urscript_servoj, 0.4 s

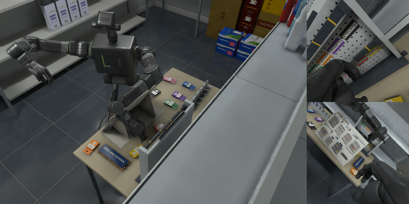R joints 139 72 -106 94 136 -85 -45, 409 -317 345, 2 8 -100, 27 96 8, 30, tips 15 37 124, 21 83 125, 0 83 126, -9 33 67, -19 34 61. L joints 112 19 -114 58 -105 100 -84, 633 270 197, -13 12 -98, -41 -91 -6, 41, tips 15 -19 124, 24 -75 125, 6 -75 125, -10 -40 66, -21 -39 60. Torso joints 232. Base. Camera 1401 458 1279, -69 -10 -71, -14 99 0
servoj([2.4205, 1.2548, -1.8531, 1.6473, 2.3781, -1.4821, -0.7829]) # right
rq_move(174) # right
set_thumb([0.015, 0.037, 0.124]) # right
set_index([0.021, 0.083, 0.125]) # right
set_middle([0.000, 0.083, 0.126]) # right
set_ring([-0.009, 0.033, 0.067]) # right
set_little([-0.019, 0.034, 0.061]) # right
servoj([1.9630, 0.3373, -1.9831, 1.0208, -1.8408, 1.7400, -1.4596]) # left
rq_move(145) # left
set_thumb([0.015, -0.019, 0.124]) # left
set_index([0.024, -0.075, 0.125]) # left
set_middle([0.006, -0.075, 0.125]) # left
set_ring([-0.010, -0.040, 0.066]) # left
set_little([-0.021, -0.039, 0.060]) # left
set_torso([0.232])
set_base([0.000, 0.000, 0.0000])

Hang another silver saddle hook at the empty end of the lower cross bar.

set_thumb([0.015, 0.038, 0.124]) # right
set_index([0.022, 0.083, 0.125]) # right
set_ring([-0.009, 0.032, 0.068]) # right
set_little([-0.019, 0.034, 0.060]) # right
servoj([1.9436, 0.4187, -1.8626, 1.0759, -1.6877, 1.7661, -1.2456]) # left
rq_move(169) # left
set_thumb([0.015, -0.024, 0.124]) # left
set_index([0.024, -0.070, 0.125]) # left
set_middle([0.006, -0.069, 0.125]) # left
set_ring([-0.009, -0.040, 0.066]) # left
set_little([-0.020, -0.039, 0.060]) # left
set_base([0.000, 0.000, -0.0001])
